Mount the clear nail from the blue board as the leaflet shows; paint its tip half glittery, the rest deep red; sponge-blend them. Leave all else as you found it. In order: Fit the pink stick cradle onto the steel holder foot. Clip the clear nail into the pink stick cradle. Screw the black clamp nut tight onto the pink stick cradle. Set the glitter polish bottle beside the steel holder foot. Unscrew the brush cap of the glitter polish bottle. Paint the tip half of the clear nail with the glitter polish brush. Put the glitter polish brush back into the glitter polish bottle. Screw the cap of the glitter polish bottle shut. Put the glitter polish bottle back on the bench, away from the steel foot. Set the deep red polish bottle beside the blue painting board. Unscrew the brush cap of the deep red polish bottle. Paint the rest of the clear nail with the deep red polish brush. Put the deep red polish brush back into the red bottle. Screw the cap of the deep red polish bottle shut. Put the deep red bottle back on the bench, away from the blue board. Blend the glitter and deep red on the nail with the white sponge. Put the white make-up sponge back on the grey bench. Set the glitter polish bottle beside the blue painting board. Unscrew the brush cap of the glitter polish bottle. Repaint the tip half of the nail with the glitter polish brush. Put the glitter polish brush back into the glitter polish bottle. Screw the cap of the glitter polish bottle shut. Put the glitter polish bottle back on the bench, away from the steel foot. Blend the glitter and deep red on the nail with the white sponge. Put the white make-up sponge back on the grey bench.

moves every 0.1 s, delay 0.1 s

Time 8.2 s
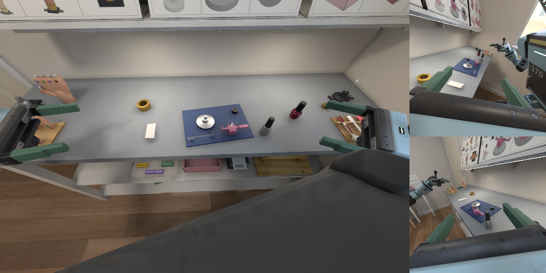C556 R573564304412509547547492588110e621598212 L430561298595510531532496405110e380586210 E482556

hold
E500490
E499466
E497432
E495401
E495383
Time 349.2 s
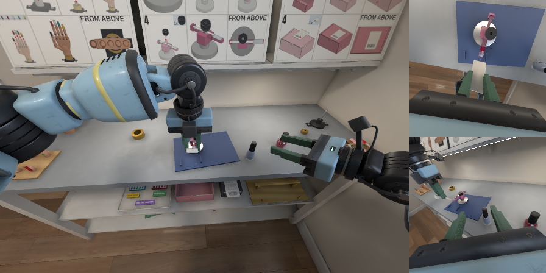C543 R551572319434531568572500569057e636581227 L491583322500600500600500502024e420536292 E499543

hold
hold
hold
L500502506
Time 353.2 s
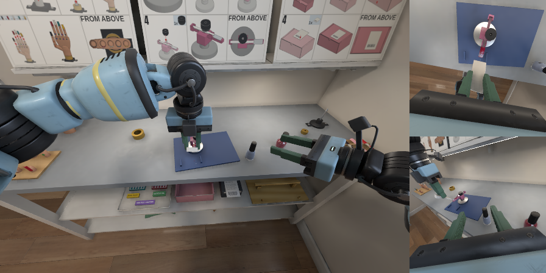C543 R551572319434531568572500569057e636581227 L491582322500600500600500502024e420536292 E499543

hold
hold
hold
hold
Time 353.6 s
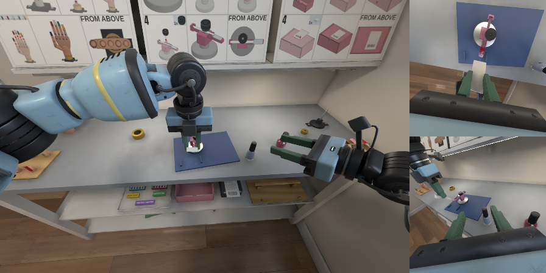C543 R551572319434531568572500569057e636581227 L491582322500600500600500502024e420536292 E499543

hold
hold
hold
hold
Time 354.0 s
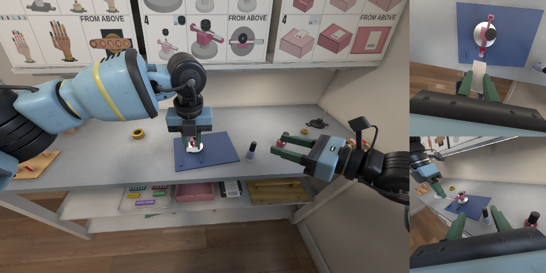C543 R551572319434531568572500569057e636581227 L491582322500600500600500502024e420536292 E499543

hold
hold
hold
hold
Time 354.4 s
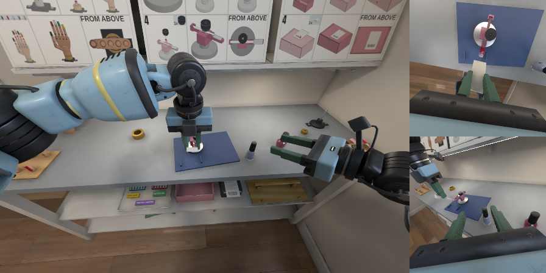C543 R551572319434531568572500569057e636581227 L491582322500600500600500502024e420536292 E499543

hold
hold
hold
hold
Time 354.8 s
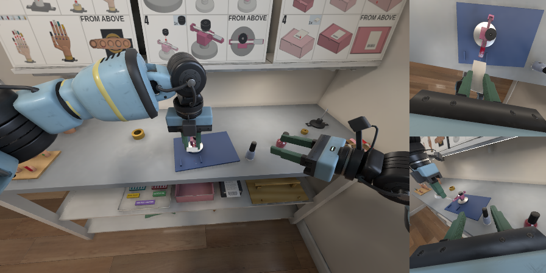C543 R551572319434531568572500569057e636581227 L491582322500600500600500502024e420536292 E499543

hold
hold
hold
L499500500
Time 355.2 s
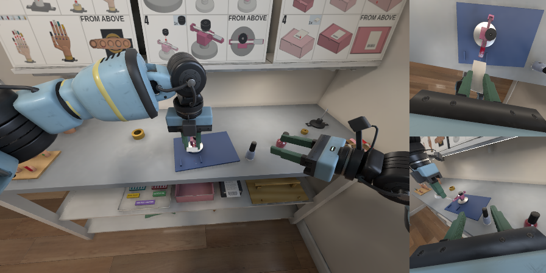C543 R551572319434531568572500569057e636581227 L491582322500600500600500502024e420536292 E499543

L494500499502500501500
L487501498504499501500
L475501497508499501500
L464502497511498501500
